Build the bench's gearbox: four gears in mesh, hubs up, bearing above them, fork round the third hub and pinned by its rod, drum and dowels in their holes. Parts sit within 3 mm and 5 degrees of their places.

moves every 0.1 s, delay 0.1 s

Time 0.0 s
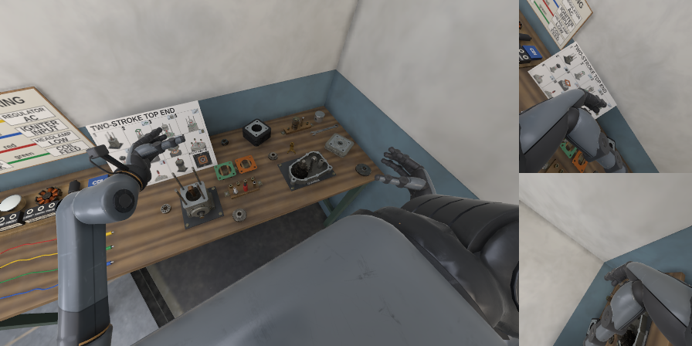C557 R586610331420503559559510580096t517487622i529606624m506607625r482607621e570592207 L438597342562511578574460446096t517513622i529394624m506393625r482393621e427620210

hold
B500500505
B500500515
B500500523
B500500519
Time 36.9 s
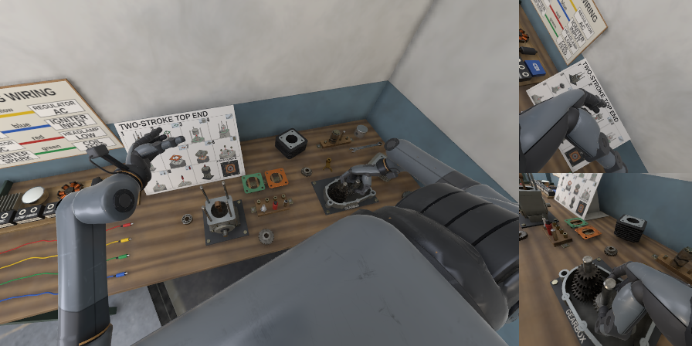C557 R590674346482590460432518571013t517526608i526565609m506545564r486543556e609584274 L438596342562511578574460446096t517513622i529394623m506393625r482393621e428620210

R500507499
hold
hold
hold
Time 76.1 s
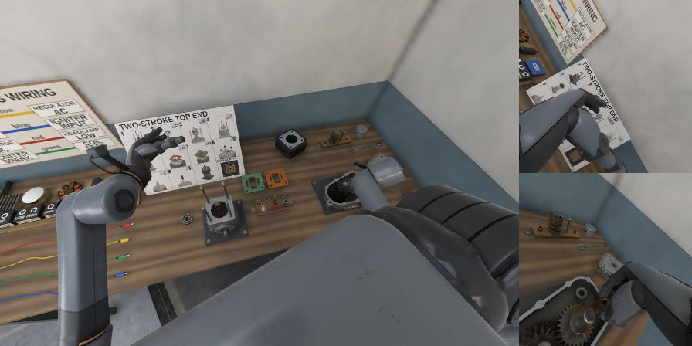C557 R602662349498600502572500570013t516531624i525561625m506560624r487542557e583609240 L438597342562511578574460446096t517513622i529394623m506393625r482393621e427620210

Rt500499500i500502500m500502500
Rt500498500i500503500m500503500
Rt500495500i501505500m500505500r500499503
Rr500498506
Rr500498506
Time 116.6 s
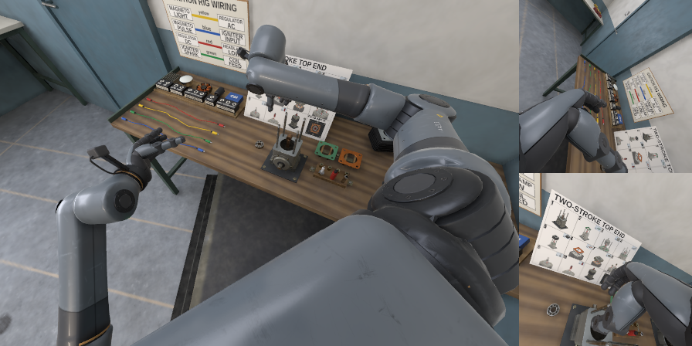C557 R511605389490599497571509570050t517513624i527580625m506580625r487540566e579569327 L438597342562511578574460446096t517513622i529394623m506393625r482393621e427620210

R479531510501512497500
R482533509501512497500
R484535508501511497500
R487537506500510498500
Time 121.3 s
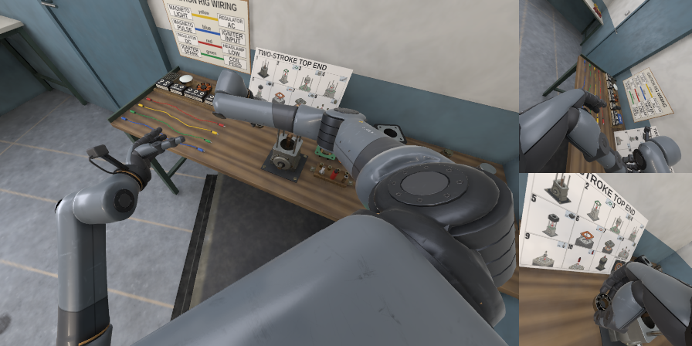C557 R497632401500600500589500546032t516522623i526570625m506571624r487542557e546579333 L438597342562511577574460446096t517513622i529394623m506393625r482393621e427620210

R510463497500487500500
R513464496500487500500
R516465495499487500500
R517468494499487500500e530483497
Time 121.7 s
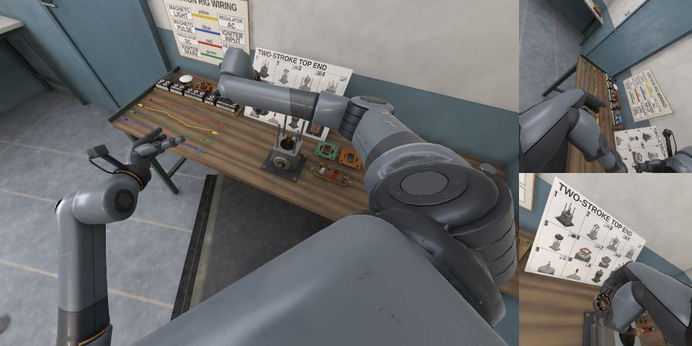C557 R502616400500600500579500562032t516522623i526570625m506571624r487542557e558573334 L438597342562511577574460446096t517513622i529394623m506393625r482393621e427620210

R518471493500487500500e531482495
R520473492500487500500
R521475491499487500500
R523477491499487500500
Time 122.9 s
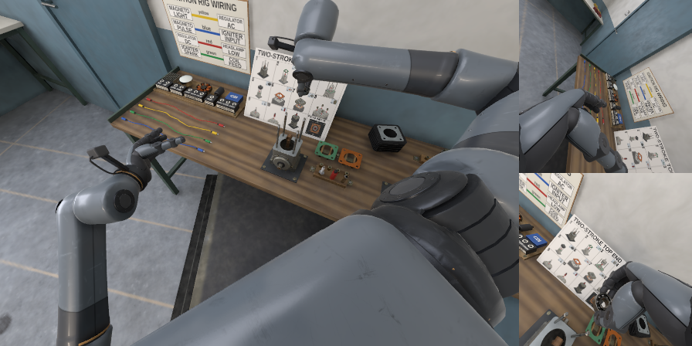C557 R532589388500600500531500595032t516522623i526570625m506571624r487542557e600542312 L438597342562511577574460446096t517513622i529394623m506393625r482393621e427620210

R521494491500491500500e488414461
R524494490500491500500
R527496487500490500500
R532496487501489501500
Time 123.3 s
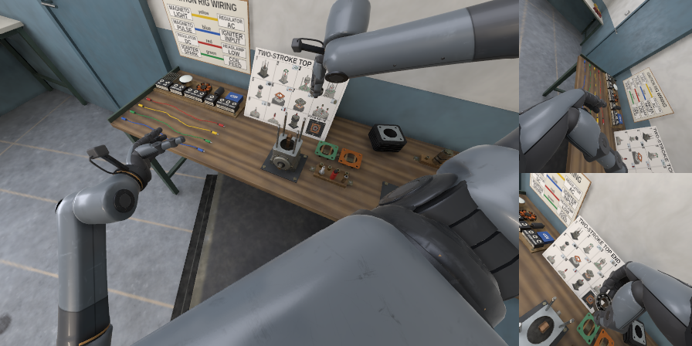C557 R541587384501600499517500599032t516522623i526570625m506571624r487542557e597510296 L438597342562511578574460446096t517513622i529394623m506393625r482393621e427620210

R535500486500488501500e495478465
R535503484500488500500e503491468
R533506483500488500500t504526493r500501499e506498472
R532509483500489500500e507502475
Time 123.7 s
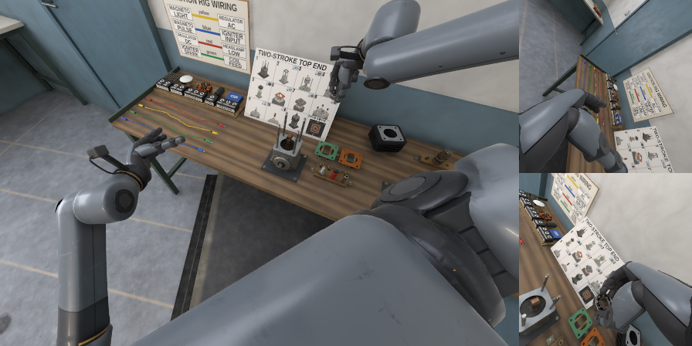C557 R556587378500600500499500600032t516522623i526570625m506571624r487542557e595499281 L438597342562511577574460446096t517513622i529394623m506393625r482393621e427620210

R530512483500489500500e508505479
R529516483499488500500e504502484
R527519483499489500500e502501489
R525522483499489499500e506506491
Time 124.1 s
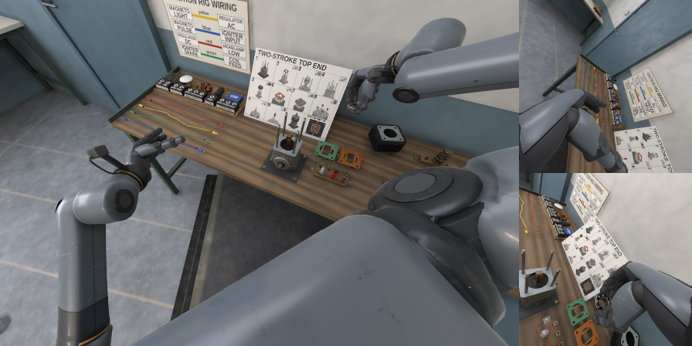C557 R569592370499600500482500598032t518522623i526570625m506571624r486543556e597500271 L438597342562511577574460446096t517513622i529394623m506393625r482393621e427620210

R521524483500489499500
R517527483500489500500
R513529482499489500500
R509532482499489499500
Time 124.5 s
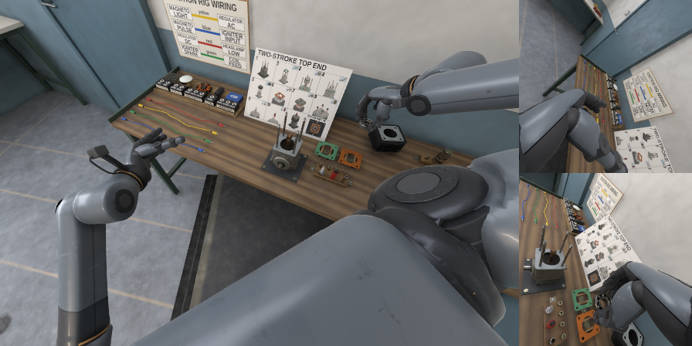C557 R578603363500600500466500594032t518522623i526570625m506571624r486543556e600503268 L438597342562511577574460446096t517513622i529394623m506393625r482393621e427620210

R505534482500489499500
R501535483500490499500
R498533484500491500500
R496529486499493500500
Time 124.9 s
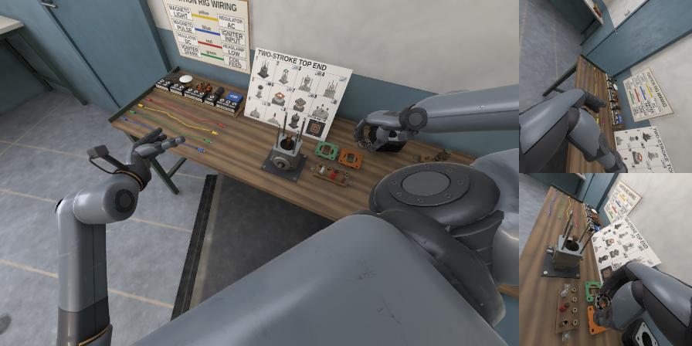C557 R581617356500600500452500588032t518522623i526570625m506571624r486543556e604509270 L438597342562511578574460446096t517513622i529394623m506393625r482393621e427620210

R496523490500495500500t502525493
R497516493500496499500
R497509496
hold
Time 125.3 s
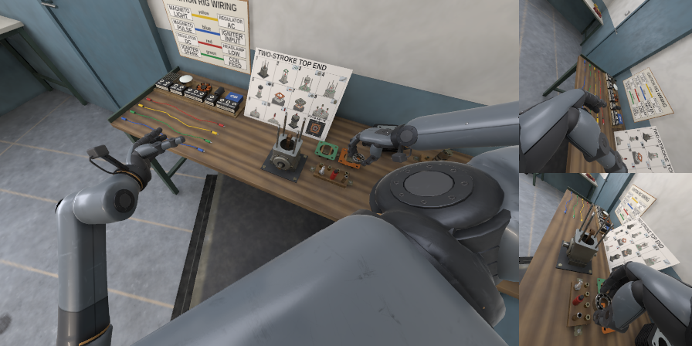C557 R579628351500600500444500583032t518522623i526570625m506571624r486543556e606513274 L438597342562511578574460446096t517513622i529394623m506393625r482393621e427620210

hold
hold
hold
B501500498
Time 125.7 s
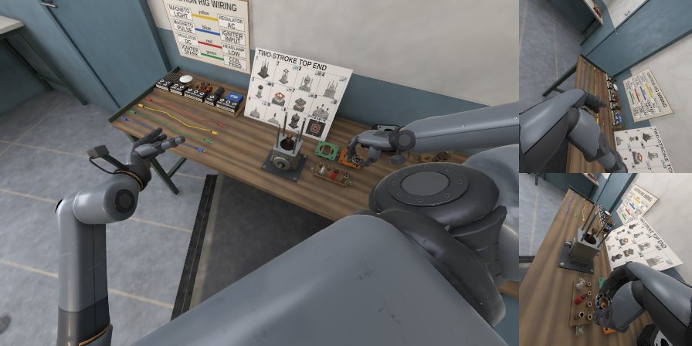C557 R579629350501600500444500583032t517522623i526570625m506571624r486543556e606512276 L438597342562511578574460446096t517513622i529394623m506393625r482393621e427620210

B505500490
B512500478
L500501501 B518499465
R500501502 B524499454
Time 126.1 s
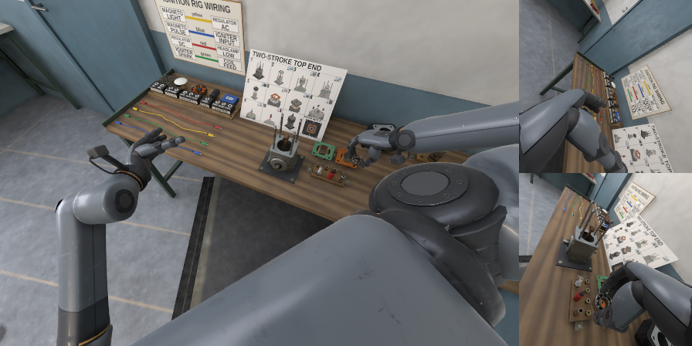C557 R579629351501600500444500583032t517522623i526570625m506571624r486543556e605512277 L438596342562511578574460446096t517513622i529394623m506393625r482393621e428620209

R501501501 L501501503 B529499446
R501500500500500501500 B534498438
B537498431
R501500500t501525493 L501500500 B540497426
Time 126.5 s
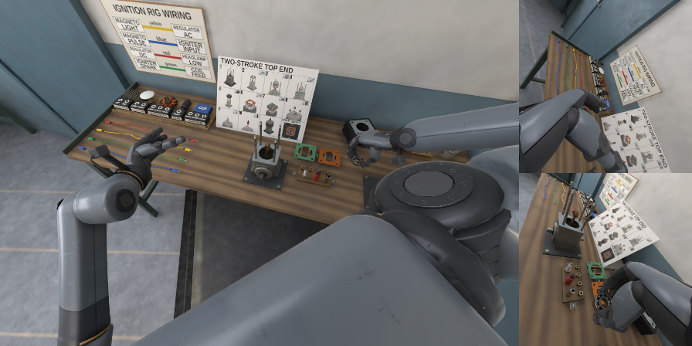C557 R580629350500600500444500583032t517522623i526570625m506571624r486543556e606513275 L438597342562511578574460446096t517513622i529394623m506393625r482393621e429620207

B542497423
B542497422
B542497423
B541497425
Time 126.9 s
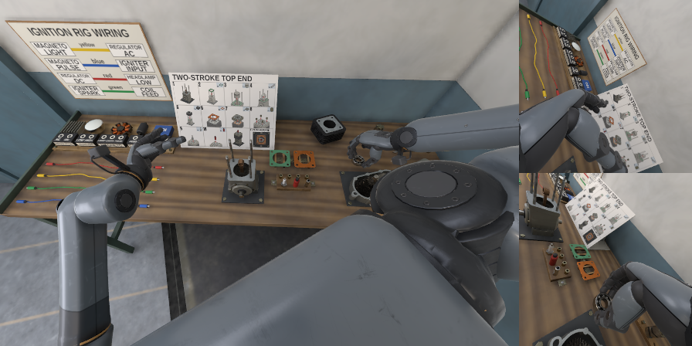C557 R580629350500600500444500583032t516522623i526570625m506571625r486543556e607514274 L439597342562511577574460446096t517513622i529394623m506393625r482393621e429620206

B539497429
B535497436
B531498444
B527498454
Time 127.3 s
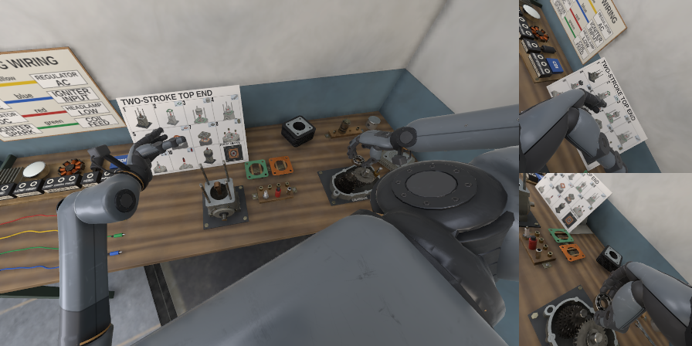C557 R580629350500600500444500583032t516522623i526570625m506571625r486543556e607514274 L439597342562511577574459446096t517513622i529394623m506393625r482393621e429620207

R500499499 B522499463
R499499500 L499499499 B515499473
B508499486
R499499498 L499499497
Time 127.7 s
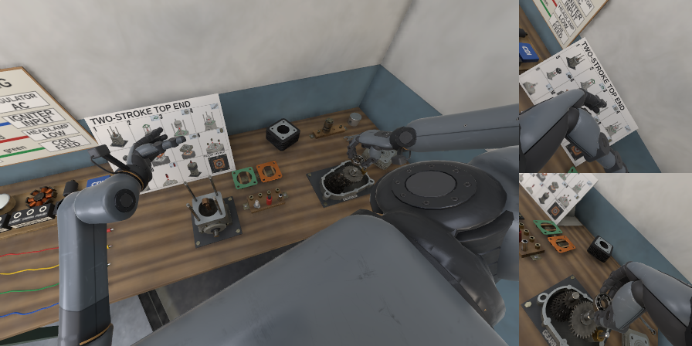C557 R579629350500600500444500583032t516522623i526570625m506571625r486543556e607514273 L439597342562511577574459446096t517513622i529394623m506393625r482393621e428620209

hold
hold
hold
hold
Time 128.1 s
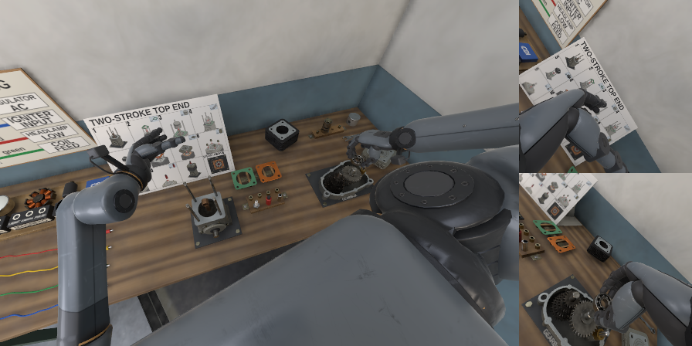C557 R579629351500600500444500583032t516522623i526570625m506571625r486543556e607514275 L438597342562511578574460446096t517513622i529394623m506393625r482393621e427620210

R500500501
hold
hold
hold
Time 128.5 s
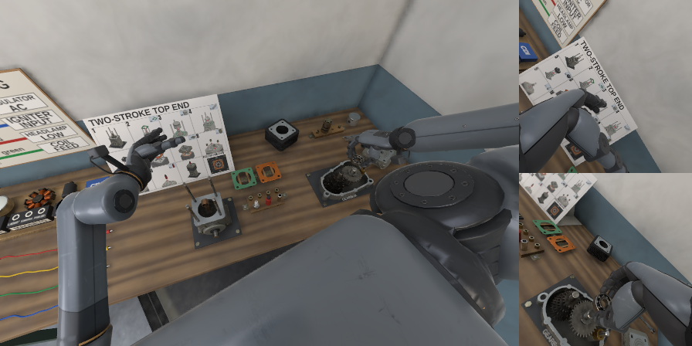C557 R579629351500600500444500583032t516522623i526570625m506571625r486543556e607514274 L438597342562511578574460446096t517513622i529394623m506393625r482393621e427620210

hold
R503495498 B500500500
R505492496
R506502495
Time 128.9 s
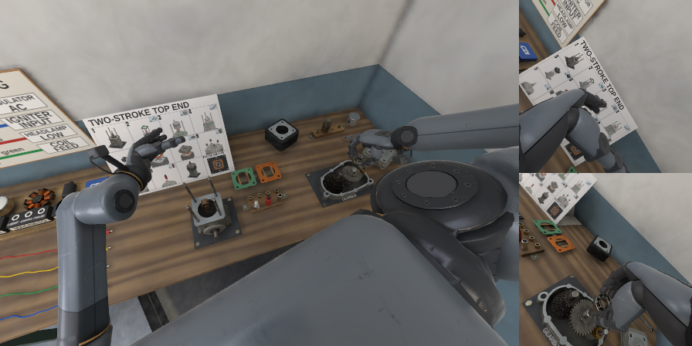C557 R580628350500600500444500583032t516522623i526570625m506571625r486543556e607514272 L438597342562511578574460446096t517513622i529394623m506393625r482393621e427620210

R506516495t504525493
R505519498
R502515500
R501509500
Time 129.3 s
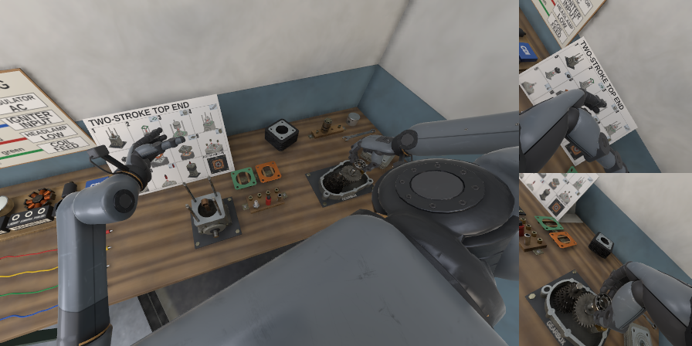C557 R582633349500600500444500583032t517522623i526570625m506571625r486543556e608517272 L438597342562511578574460446096t517513622i529394623m506393625r482393621e427620210

R500504499
hold
R500500499
hold
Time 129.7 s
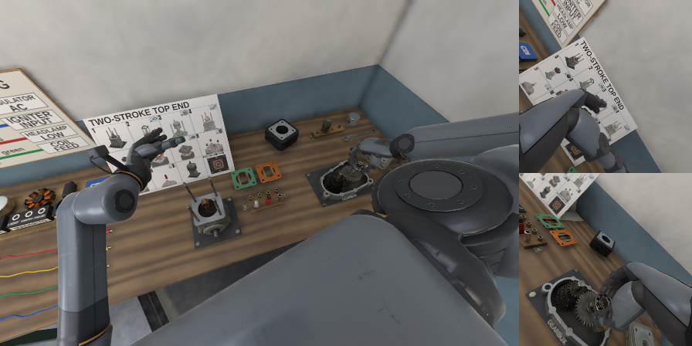C557 R582635349500600500444500583032t518522623i526570625m506571625r486543556e608517275 L438597342562511578574460446096t517513622i529394623m506393625r482393621e427620210

hold
hold
R498500501501500499500
R495502501502500500500
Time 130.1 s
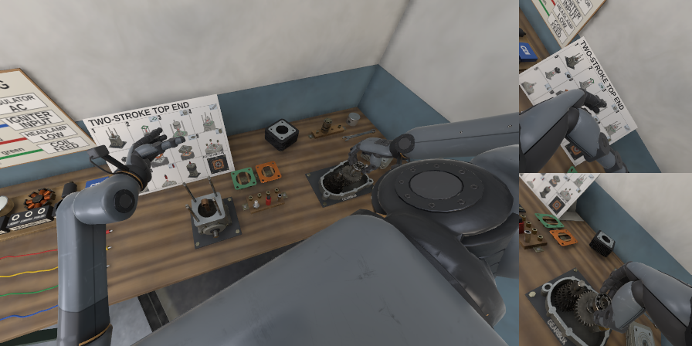C557 R582635349500600500444500583032t518522623i526570625m506571625r486543556e608517275 L438597342562511578574460446096t517513622i529394623m506393625r482393621e427620210

R495506500
R498507501501500500500
R500508500t501525493
R500508499
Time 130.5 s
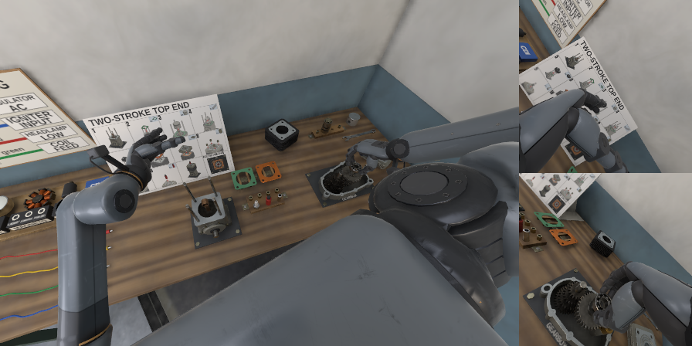C557 R581638349500600502444498583032t518522623i526570625m506570625r486543556e606515281 L438597342562511578574460446096t517513622i529394623m506393625r482393621e427620210

R500507500
R501507500
R501507501
hold
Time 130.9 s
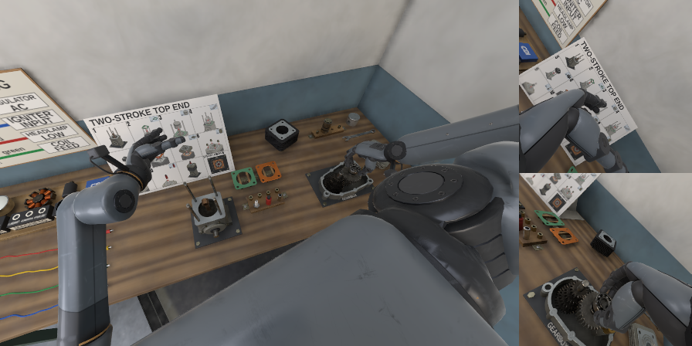C557 R581639349500600502444498583031t517522623i526570625m506570624r486543556e606516284 L438597342562511578574460446096t517513622i529394623m506393625r482393621e428620211

hold
Rt503532490i499484496m500485495r500500501
R501505500t506547478i498476491m500477490
R501508500t507553473i498472489m500474488
R501510500t508554471i498471488m500472487
R502512500
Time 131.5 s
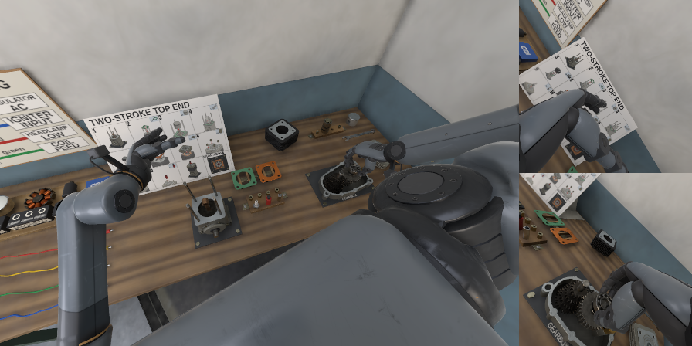C557 R581640349500600502444498583030t516522623i525569624m506570624r486543557e606516285 L438597342562511578574460446096t517513622i529394623m506393625r482393621e428620211

R502514500
R502516499
R502516499
R502516499
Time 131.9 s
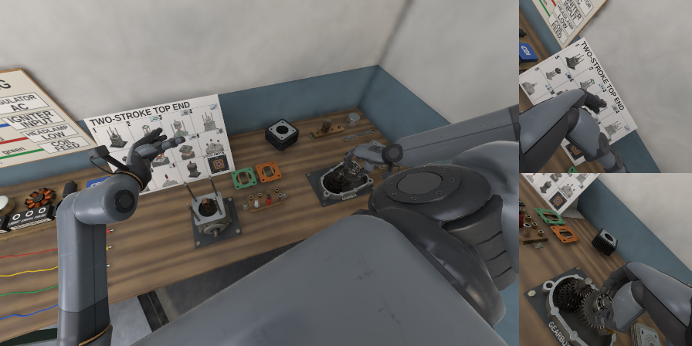C557 R581642349500600503444498583030t515523623i525568624m506570624r486543557e606517288 L438597342562511578574460446096t517513622i529394623m506393625r482393621e428620211

R502515499
R502514499
R503513499
hold
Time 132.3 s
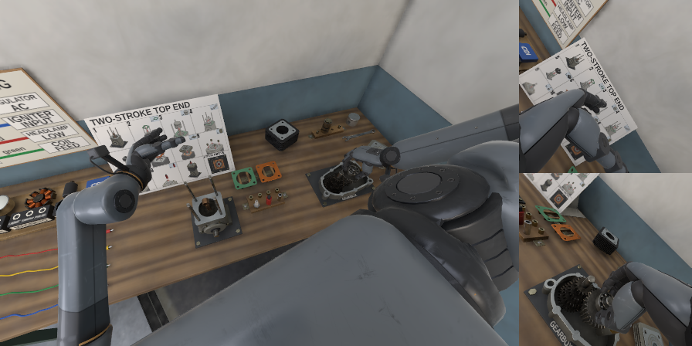C557 R581645349500600503444497583030t514522623i525568624m506570624r486543557e607519290 L438597342562511578574460446096t517513622i529394623m506393625r482393621e428620211

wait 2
R503508500
R502505501t507543482i498479493m500478492
R502503501t502516497i499493499m500492498
R502502502t500499500i500501500m500501500
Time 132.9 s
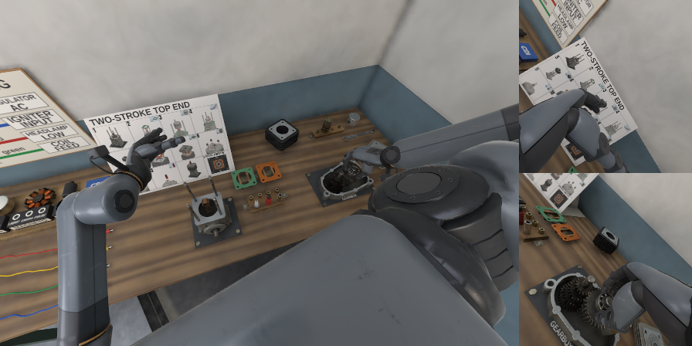C557 R580644349500600502444498583030t514522623i525568624m506570624r486543557e606518289 L438597342562511578574460446096t517513622i529394623m506393625r482393621e428620211

R502501502i500501500
Rt500499500i500502500m500502500
Rt500499500i500502500m500502500
R501498500t500495499i500505500m500505500r500499501
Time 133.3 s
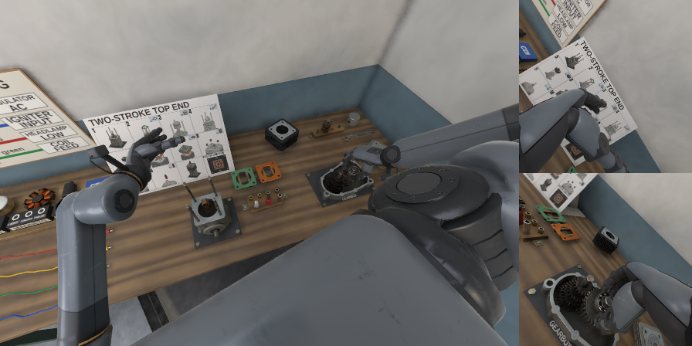C557 R581644349500600502444498583036t514519624i526571624m506572624r486543557e606518288 L438597342562511578574460446096t517513622i529394623m506393625r482393621e427620210

R501487499t501494499i501509500m500506500r500499505
R501477499t502496500i501507500m500503500r500498507
R500479499t502500500i500502500r500498507
R499488498i500498500
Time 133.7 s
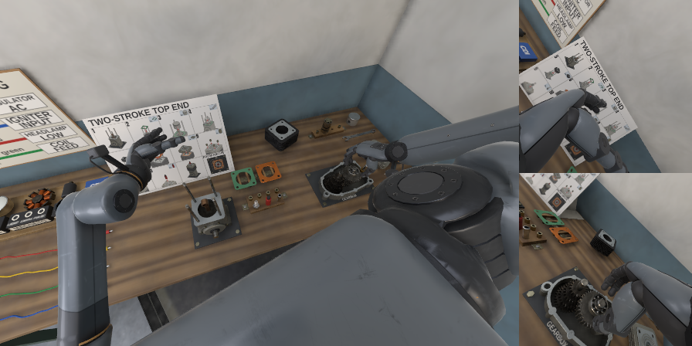C557 R581638349500600502444498583048t516514623i526579624m506578624r487541563e606515283 L438597342562511578574460446096t517513622i529394623m506393625r482393621e427620210

R500495500t501502500r500500503
R500498501
Rr500500501
hold
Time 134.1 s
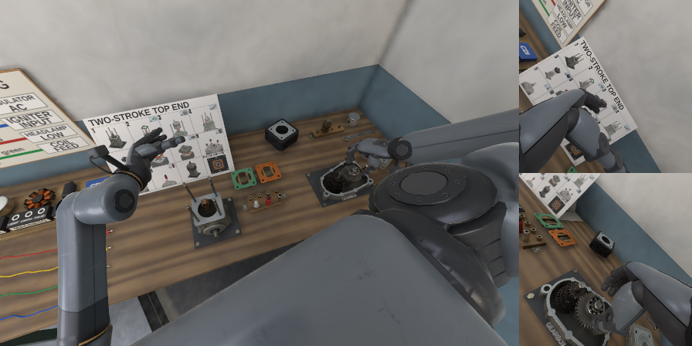C557 R581636349500600502444498583045t517516623i526577624m506577624r487541566e606514280 L438597342562511578574460446096t517513622i529394623m506393625r482393621e427620210

hold
hold
hold
R500495503502499499500i500501500m500501500
R499489506505497498500
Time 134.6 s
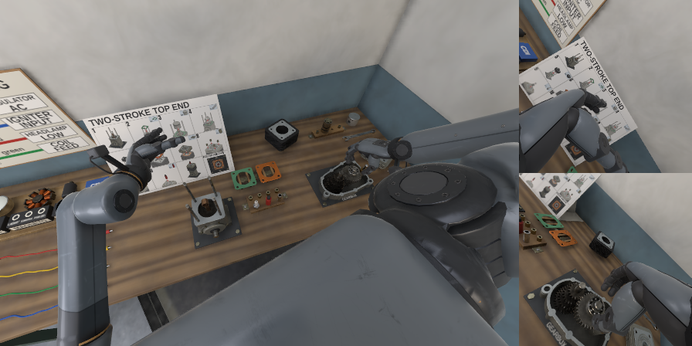C557 R581636349500600502444498583045t517516623i526577624m506577624r487540567e606514280 L438597342562511578574460446096t517513622i529394623m506393625r482393621e427620210

R498487511507496496500
R497489515509495495500
R496493517510495495500
R497495518510495495500
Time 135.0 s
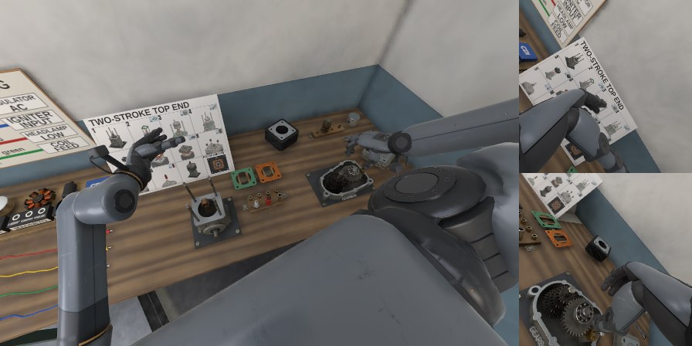C557 R580631354505599512439493579046t517516623i526578624m506578624r487540567e604510282 L438597342562511578574460446096t517513622i529394623m506393625r482393621e427620210

R498497518510495495500
R497497518511494495500
R496498518511494494500
R497499519510493494500
